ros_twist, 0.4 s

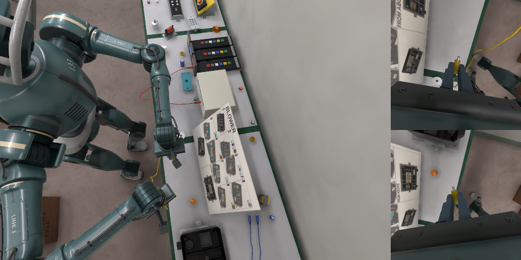R 435 -328 213, 9 -9 -99, -76 -65 -1, 11. L 443 -143 168, 4 -13 -99, -97 -26 -1, 10. Base. Camera 526 -312 948, 1 35 -94, 100 7 3

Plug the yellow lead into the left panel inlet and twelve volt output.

right_twist: {linear: {x: -0.002, y: -0.040, z: 0.142}, angular: {x: 0.01, y: -0.01, z: 0.19}}
right_gripper: {position: 0.000}
left_twist: {linear: {x: -0.002, y: 0.008, z: 0.219}, angular: {x: -0.02, y: 0.00, z: 0.41}}
left_gripper: {position: 0.000}
cmd_vel: {linear: {x: 0.000, y: 0.000}, angular: {z: 0.000}}
